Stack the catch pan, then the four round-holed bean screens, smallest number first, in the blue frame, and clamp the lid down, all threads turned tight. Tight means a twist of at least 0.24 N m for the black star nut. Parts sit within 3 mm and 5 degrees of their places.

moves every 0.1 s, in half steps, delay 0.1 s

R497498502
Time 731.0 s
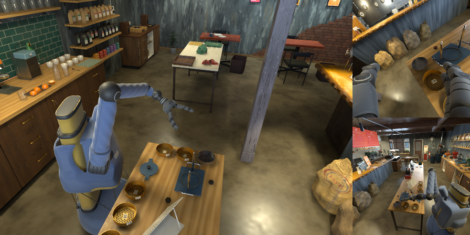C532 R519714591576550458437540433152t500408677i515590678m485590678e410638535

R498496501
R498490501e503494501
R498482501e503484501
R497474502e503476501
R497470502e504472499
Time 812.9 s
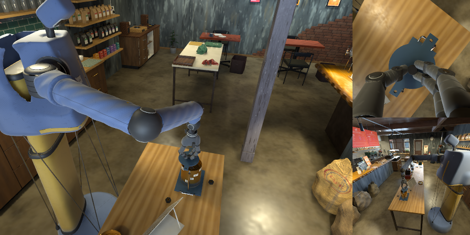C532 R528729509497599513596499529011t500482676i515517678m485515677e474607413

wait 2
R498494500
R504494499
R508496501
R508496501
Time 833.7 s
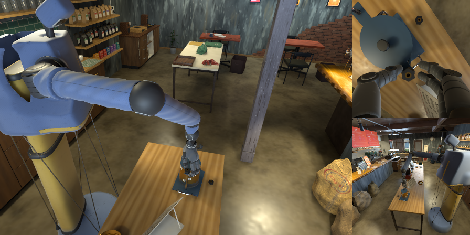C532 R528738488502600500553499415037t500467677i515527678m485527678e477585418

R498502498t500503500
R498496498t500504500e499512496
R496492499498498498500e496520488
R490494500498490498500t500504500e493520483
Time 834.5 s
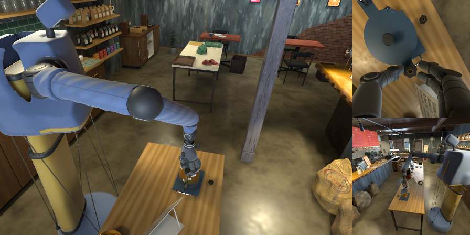C532 R525737488502600500560499420032t500473677i515527678m485527678e475587415

Rt500499500
R496498503t500498500
hold
Rt500498500
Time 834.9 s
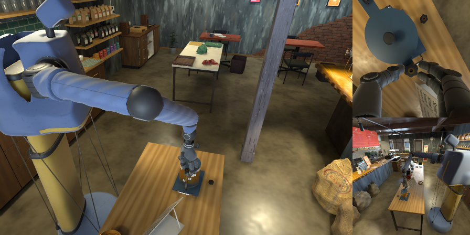C532 R525738488502600500560499420034t500471677i515527678m485527678e475587415

Rt500499500
Rt500505500i500496500m500496500
R498498502t500505500
R498498502500502500500t500505500
R496498503t500501500i500496500m500496500
R496498503500516500500t500499500i500496501m500496501
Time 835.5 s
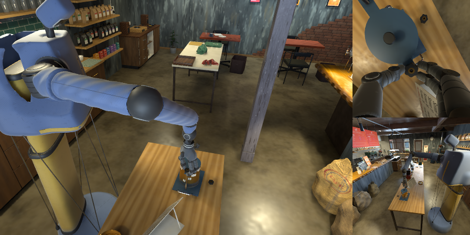C532 R525738488502600500559499419026t500475677i515524678m485524678e475587415

R498498502500552498500t500502499i500500501m500501500
R498498500500586498500t500511497i500495498m500495498
R496498503502600500500t500518493i500489495m500489495
R498496502502602500500t500520493i500487495m500488496e493530485
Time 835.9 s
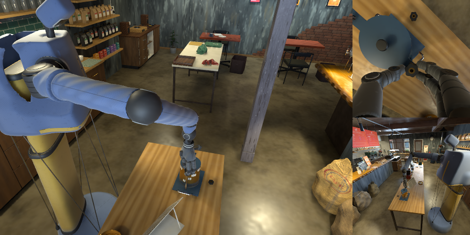C532 R525738488502600500528499404024t500475676i515522678m485522678e474591413

R500496500500602500500t500519493i500487495m500490497
R500496500500602500500t500518494i500487496m500492498
R498496498500602498500t500517494i500488496
R498496498502602498500t500516494m500493498
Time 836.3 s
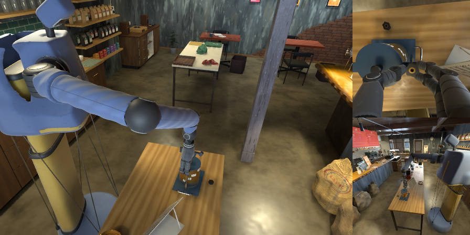C532 R525738488502600500454500411019t500478676i515521677m485518676e473597410

R498496498502600500500t500515494i500490497m500494498e494528489
R496496499500600500500m500495498
R496496501500602500500t500513495i500492497m500496498
R496496501502602500500e492526489
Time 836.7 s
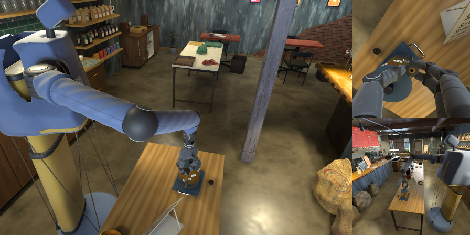C532 R525738488502600500406502466020t500477677i515521678m485518677e471603407

R494496499502600500500m500496499
R494496501500600500500
R494496501500598500500t500514495m500495499
R494496501500596500500e495526497
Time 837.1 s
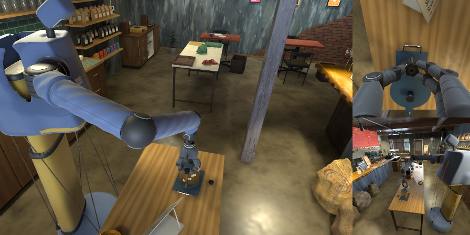C532 R525738488502600500412501548020t500477677i515521677m485518677e469611404

R492496501500596500500
R492496503502598500500e495524497
R492496503502598500500e495522497
R493496505502596500500e495520497
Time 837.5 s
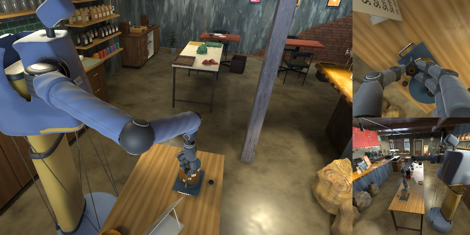C532 R525738487502600500458500591020t500477677i515521677m485518677e468614403

R495496505500596500500
R495496505500596500500
R495496507502596500500
R495496507502598500500e493520495
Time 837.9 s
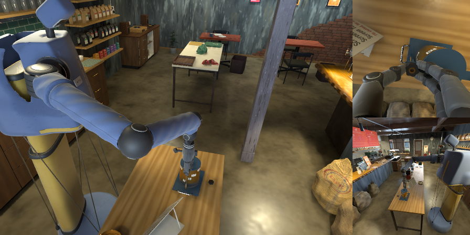C532 R525738487502600500536499593020t500477677i515522677m485518677e466620402

R497496507502598500500t500513495i500493498m500496498
R497496507502596500500
R497496507502596500500
R499496506502596500500e498516502
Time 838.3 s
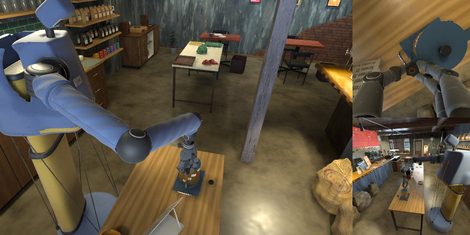C532 R525738487502600500589498546020t500478676i515522678m485519677e465624401

R499496506500590498500t500513495i500491498m500494498
R501496506500558498500
R501496506
hold
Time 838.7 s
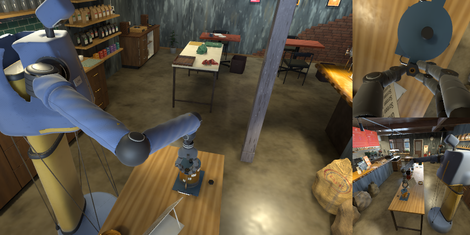C532 R524738487502600500600498496020t500478676i515522678m485519677e465626402

hold
R501494506t500507498i500495499m500497499e502490500
R501492506t500501500i500499500m500500501e504480499
R501492506500496500500t500498500i500501500m500502500e507480503
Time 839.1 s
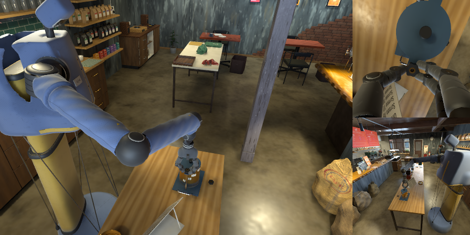C532 R524738487503600500600497495021t500477677i515522678m485519677e465624402

R501492506500488500500t500498500i500503500m500503500e507482505
R501494504500456500500t500497499i500504499m500504499e504482501
R499496504500422500500t500497499i500505500m500505500
R498496502498406500500t500497500m500505501
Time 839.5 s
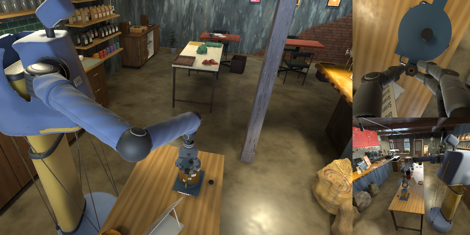C532 R525738488502600500600498509027t500474677i515524678m485522677e466620402

R496496501498404500500m500504501e507478505
R496496503498404500500m500503501
R498496502498404500500
R498498502498402500500
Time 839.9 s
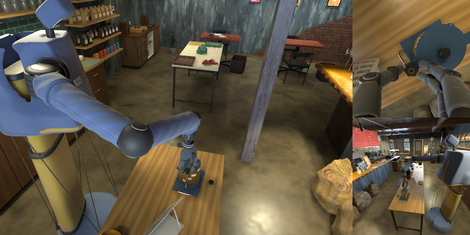C532 R525737488502600500570498571033t500471677i515528678m485527678e467616403

R498496502498404500500m500501500e507478507
R498496502498404500500
R498496502498404500500
R496496503498404502500e508478509
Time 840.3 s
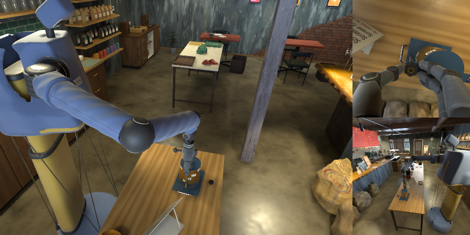C532 R525738488502600500496500600034t500471677i515528678m485528678e469611404

R496496501498404500500
R498496502498404500500
R498496502498406500500
R496496503498408500500
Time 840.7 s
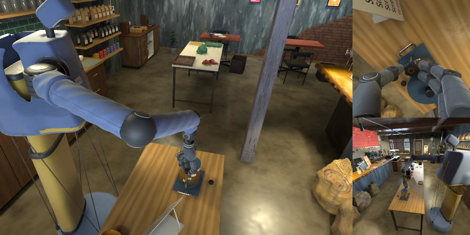C532 R525737488502600500438501579034t500471677i515528678m485528678e470607406

R496498503498408500500
R498496502498404500500
R498496502498402500500
R498496500498400500500
